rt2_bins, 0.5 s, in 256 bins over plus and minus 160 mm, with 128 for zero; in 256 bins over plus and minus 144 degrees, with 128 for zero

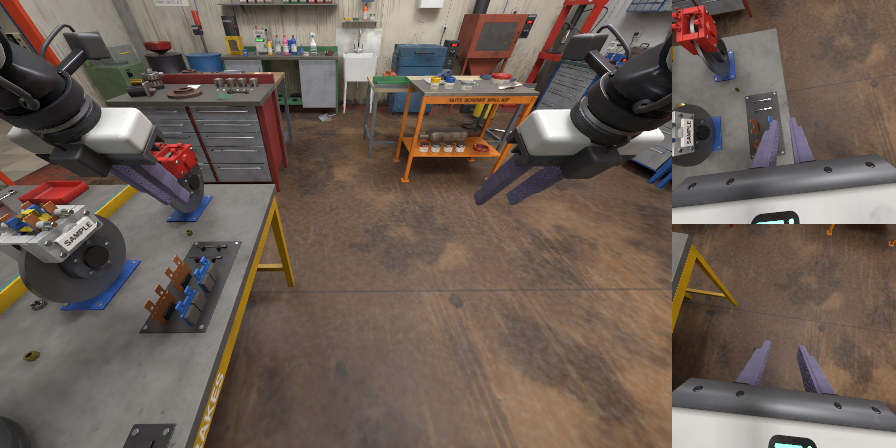R 479 -290 1129, 42 0 -91, 1 -100 0, 50. L 480 290 1130, 42 0 -91, 0 -100 0, 20. Base. Head 0 43. Camera 153 0 1365, 73 0 -68, 0 -100 0

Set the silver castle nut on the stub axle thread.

0 128 128 128 128 128 128 156 128 128 128 128 128 128 215 233 128 128 128 128
